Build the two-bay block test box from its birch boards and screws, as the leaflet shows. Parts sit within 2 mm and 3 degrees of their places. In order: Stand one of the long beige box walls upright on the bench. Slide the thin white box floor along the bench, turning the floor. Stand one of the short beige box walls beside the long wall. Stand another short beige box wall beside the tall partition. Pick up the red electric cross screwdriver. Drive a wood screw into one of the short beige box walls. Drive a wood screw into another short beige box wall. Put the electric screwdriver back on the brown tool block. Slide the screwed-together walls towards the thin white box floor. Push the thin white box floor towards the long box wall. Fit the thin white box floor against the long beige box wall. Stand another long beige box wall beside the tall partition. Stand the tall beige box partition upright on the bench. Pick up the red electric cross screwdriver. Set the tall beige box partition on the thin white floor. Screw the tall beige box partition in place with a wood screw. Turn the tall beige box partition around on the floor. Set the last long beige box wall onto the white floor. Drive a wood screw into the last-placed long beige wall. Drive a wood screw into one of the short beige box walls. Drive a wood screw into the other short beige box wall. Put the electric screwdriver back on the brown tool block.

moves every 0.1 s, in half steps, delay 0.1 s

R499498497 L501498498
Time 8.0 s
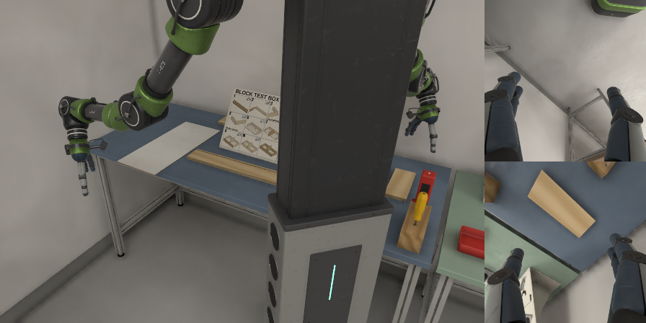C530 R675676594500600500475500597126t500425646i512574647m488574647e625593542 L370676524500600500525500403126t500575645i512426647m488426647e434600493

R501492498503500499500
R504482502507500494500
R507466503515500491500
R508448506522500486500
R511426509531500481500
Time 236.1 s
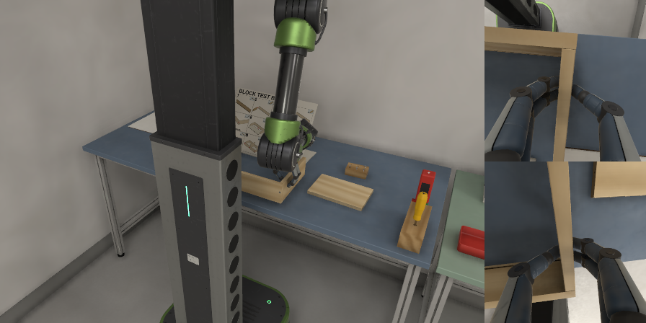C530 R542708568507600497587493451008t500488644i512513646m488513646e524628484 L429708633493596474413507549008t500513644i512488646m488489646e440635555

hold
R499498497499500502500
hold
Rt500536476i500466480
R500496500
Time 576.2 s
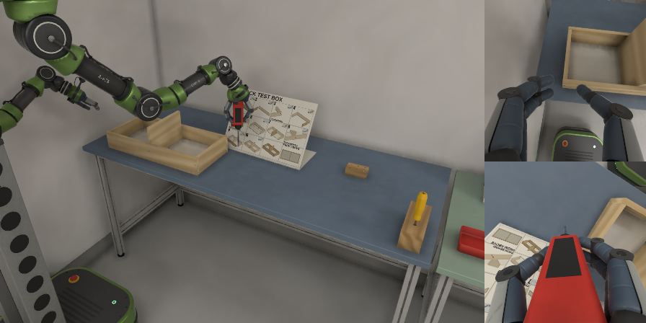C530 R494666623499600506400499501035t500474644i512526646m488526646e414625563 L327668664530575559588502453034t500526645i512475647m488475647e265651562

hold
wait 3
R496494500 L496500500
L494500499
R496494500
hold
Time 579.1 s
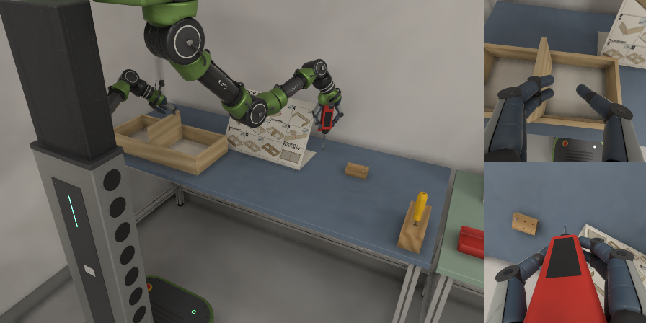C530 R591666611500600506400500500035t500474644i512526646m488526646e514625549 L424668650529575559589502454034t500526645i512475647m488475647e365651547

B521449501
B519454501
B517459500
B514465500
L496498498 B511472501
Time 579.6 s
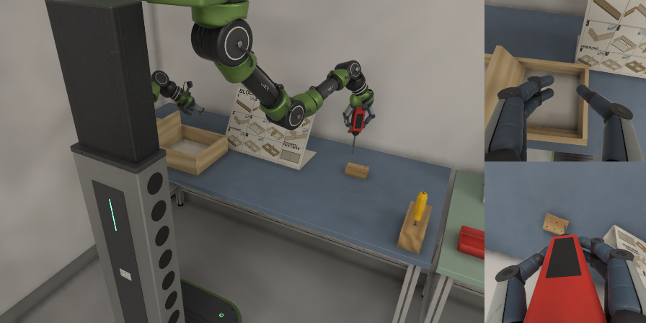C530 R618666608500600506400500500035t500474644i512526646m488526646e539625546 L451668647529575559589502454034t500526645i512475647m488475647e391651544

B508480501
B505487500
hold
hold
hold
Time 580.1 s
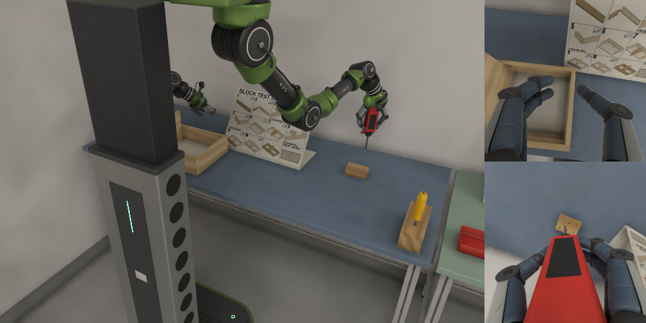C530 R626666607499600506400499500035t500474644i512526646m488526646e546625545 L459668645529575559589502454034t500526645i512475647m488475647e398651543

hold
hold
hold
hold
hold
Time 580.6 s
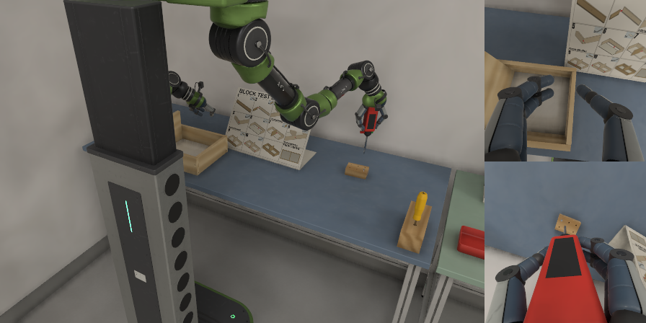C530 R626666607500600506400500500035t500474644i512526646m488526646e546625545 L459668645529575559589502454034t500526645i512475647m488475647e397651543

hold
hold
hold
hold
R501504498
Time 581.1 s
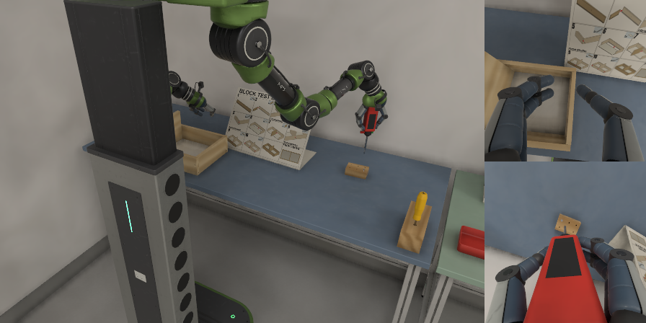C530 R626666607500600506400500500035t500474644i512526646m488526646e546625545 L459668645529575559589502454034t500526645i512475647m488475647e397651543

R503514499
R505528498
R507538499
R507542499
R507542499
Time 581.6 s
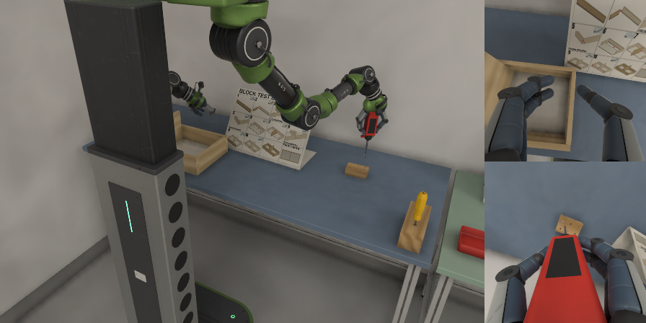C530 R627673607500600506400499500035t500474644i512526646m488526646e547625545 L459668645529575559589502454034t500526645i512475647m488475647e397651543

R506536501
R504528500
R503516499
hold
hold
